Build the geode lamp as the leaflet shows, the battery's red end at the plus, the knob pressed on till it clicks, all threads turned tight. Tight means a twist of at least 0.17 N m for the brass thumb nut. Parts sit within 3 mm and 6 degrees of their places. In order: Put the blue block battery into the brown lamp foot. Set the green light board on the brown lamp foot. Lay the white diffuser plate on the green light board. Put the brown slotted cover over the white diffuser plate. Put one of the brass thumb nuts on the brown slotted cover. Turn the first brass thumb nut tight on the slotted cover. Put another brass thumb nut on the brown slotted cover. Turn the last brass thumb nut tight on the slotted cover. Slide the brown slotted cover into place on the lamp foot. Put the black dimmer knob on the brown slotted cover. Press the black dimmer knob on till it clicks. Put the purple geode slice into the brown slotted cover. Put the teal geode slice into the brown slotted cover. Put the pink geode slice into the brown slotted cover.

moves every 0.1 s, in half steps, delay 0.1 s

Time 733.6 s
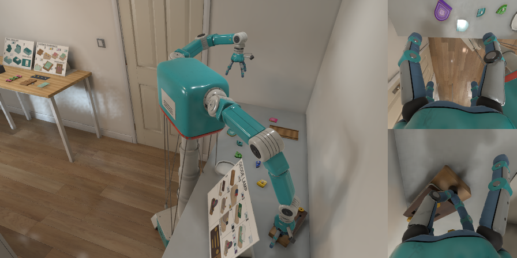C535 R602750415510599509427501568000t500494622i585500617m500504622r412500615e565633423 L570654643500600500545500411126t500573623i573500623m500427623r427500623e515620687

R498514501500500500500t500527478i499500501m500465465r499500499
R499514502t500529475i497500502m500463460r501500500
R497516503i496500503r501500500
Ri494500503
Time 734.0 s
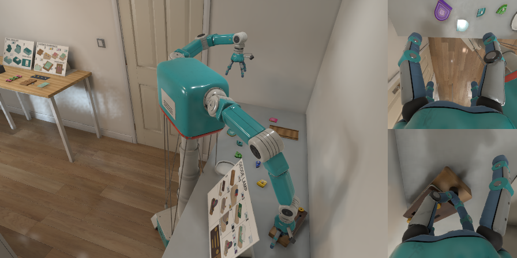C535 R602751415510599508427502568000t500497621i584500617m500503621r415500617e565634423 L570654643500600500545500411126t500573623i573500623m500427623r427500623e515620687

Ri494500503m500463461r499500499
Ri494500503
hold
Rr497500498
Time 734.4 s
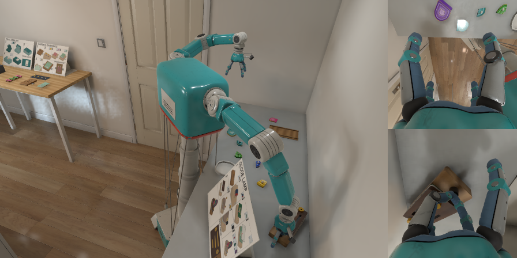C535 R602751415510599508427502568000t500497621i578500621m500503621r419500620e565634423 L570654643500600500545500411126t500573623i573500623m500427623r427500623e515620687

hold
R501500498500500500500
R500492500502500501500
R496482501i499500500r496500498
R493452506t500515489i503500499m500473478
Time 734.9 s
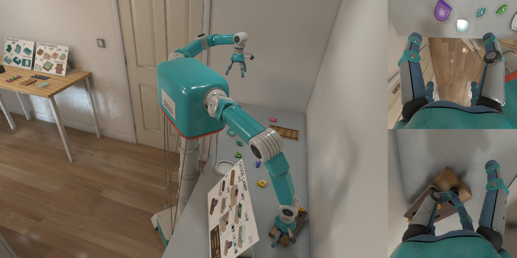C535 R603750414510599509427501568000t500497621i576500621m500503622r419500620e565633423 L571654643500600500545500411126t500573623i573500623m500427623r427500623e515620687

R495422505500498500500t500480507i512500493m500508503r492500494
R499408519498490501500t500440506i515500491m500552506r489500492
R501406539496480501500t500439502i517500489m500570501
R500410558495472504500t500452494r492500494
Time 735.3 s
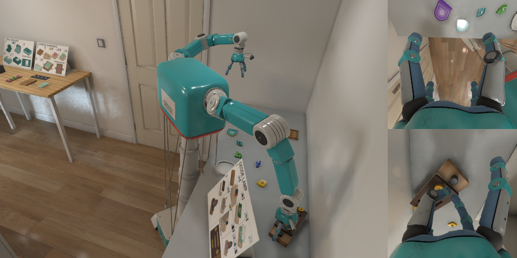C535 R602736417510599509425501566026t500475629i585500617m500514626r411500615e569618428 L570654643500600500545500411126t500573623i573500623m500427623r427500623e515620687

R499414569493466504500m500531493
R497416571495464504500
R497418571495462504500r498500498
R498420573495462504500
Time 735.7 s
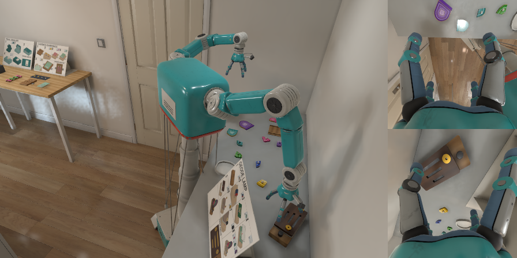C535 R602717431506600506411503546126t500428623i596500609m500571624r405500610e576597444 L571654643500600500545500411126t500573623i573500623m500427623r427500623e515620687

R500420573495464504500
R500428565497468505500
R499440554499474504500e463456525
R499444548499478502500e440468486
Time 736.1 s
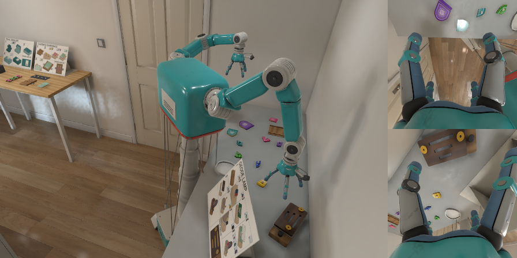C535 R602700447502600503402501520126t500427623i596500609m500572623r405500610e574581460 L571654643500600500545500411126t500573623i573500623m500427623r427500623e515620687

R500442546499482502500e431478470
R500436546499486502500e428486466
R500444537498492501500e439494469
R499458525e458498477
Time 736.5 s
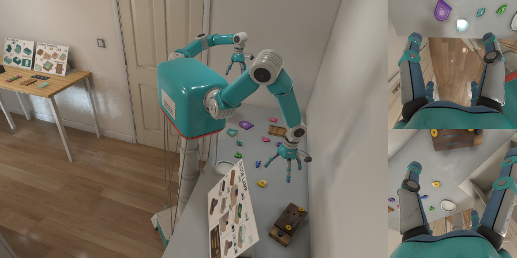C535 R602687457500600501400500507126t500427623i596500609m500572623r405500610e560575455 L570654643500600500545500411126t500573623i573500623m500427623r427500623e515620687

R499476513e479500485
R499490504
hold
hold
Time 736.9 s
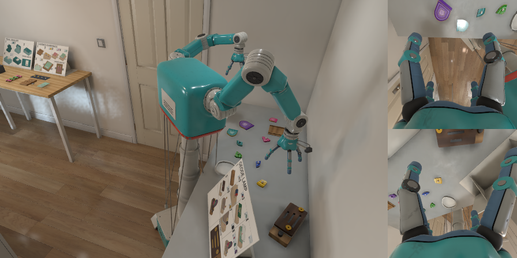C535 R602682461500600501400500506126t500427623i596500609m500572623r405500610e554575452 L570654643500600500545500411126t500573623i573500623m500427623r427500623e515619687

hold
B495500495
B483500485
B470501471
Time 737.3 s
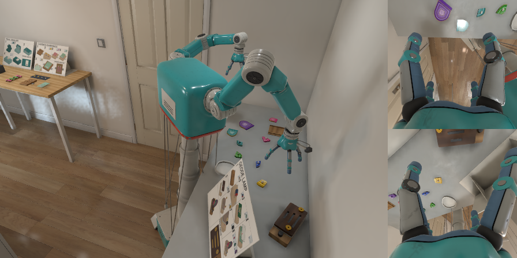C535 R602682461499600501400499506126t500427623i596500609m500572623r405500610e553575452 L571655643500600500545500411126t500573623i573500623m500427623r427500623e515619686

R485496492 L487492491 B458501458
B448500450
B443500441
R499498498 L500498500 B443500436
